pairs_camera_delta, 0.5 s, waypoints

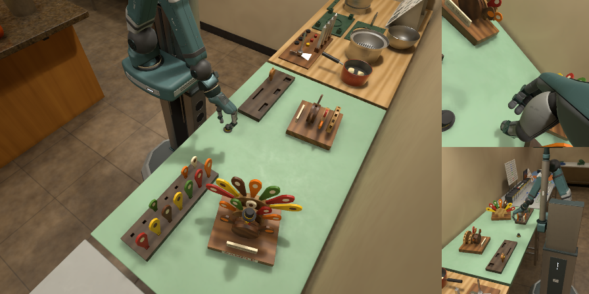R 21 -98 1065, -5 66 75, 83 45 -33, 24, tips 16 27 124, 21 66 126, 4 66 125. Base. Camera 920, 1 -60 -80

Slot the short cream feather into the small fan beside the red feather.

position x=+3 y=-3 z=+2 rotation rx=-0.2 ry=-0.1 rz=+0.1 grip=+1 thumb thumb_x=+0 thumb_y=-1 thumb_z=+0 index index_x=+0 index_y=+0 index_z=+0 middle middle_x=+0 middle_y=+0 middle_z=+0 | base forward=+50 left=-1 turn_left=-2.5
